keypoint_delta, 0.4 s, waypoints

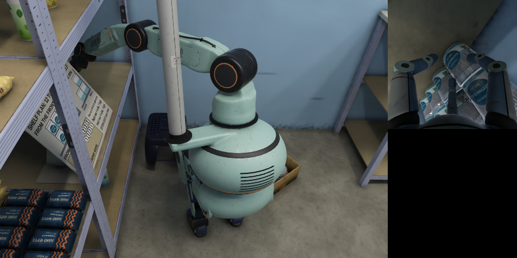R -612 861 1252, -65 76 4, -76 -65 4, 64, tips 0 -40 146, 35 20 147, -35 20 146. Base. Camera 1393, 1 66 75, 100 -2 0

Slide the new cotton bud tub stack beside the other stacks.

R537499502520518498480485501t500482500i515509499m484509500 B500500500
